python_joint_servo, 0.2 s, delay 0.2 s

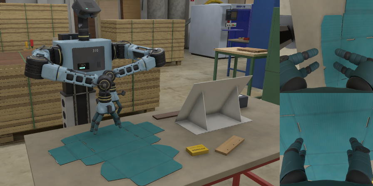R joints 90 28 -104 92 89 -76 -25, 479 -85 876, 0 1 -100, 0 100 1, 112, tips 19 -66 131, 19 66 131, -19 66 131, -19 -66 131. L joints 88 26 -110 129 65 -79 -72, 318 39 859, 18 0 -98, 98 0 18, 34, tips 19 25 110, 19 -25 110, -19 -25 110, -19 25 110. Torso joints 692. Base. Camera 1536 -592 1388, -80 53 -28, 55 83 0
right.servo_j([1.569, 0.482, -1.818, 1.614, 1.557, -1.319, -0.436])
right.gripper.move(0.112)
right.move_thumb(0.019, -0.066, 0.131)
right.move_index(0.019, 0.066, 0.131)
right.move_middle(-0.019, 0.066, 0.131)
right.move_ring(-0.019, -0.066, 0.131)
left.servo_j([1.528, 0.447, -1.912, 2.252, 1.131, -1.372, -1.255])
left.gripper.move(0.034)
left.move_thumb(0.019, 0.025, 0.110)
left.move_index(0.019, -0.025, 0.110)
left.move_middle(-0.019, -0.025, 0.110)
left.move_ring(-0.019, 0.025, 0.110)
torso.move(0.692)
base.move(0.000, 0.000, 0.000)

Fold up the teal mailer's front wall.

right.servo_j([1.570, 0.478, -1.818, 1.616, 1.557, -1.321, -0.431])
left.servo_j([1.529, 0.453, -1.914, 2.259, 1.128, -1.371, -1.254])
left.move_thumb(0.019, 0.025, 0.109)
left.move_index(0.019, -0.025, 0.109)
left.move_middle(-0.019, -0.025, 0.109)
left.move_ring(-0.019, 0.025, 0.109)
base.move(0.024, -0.052, 0.061)
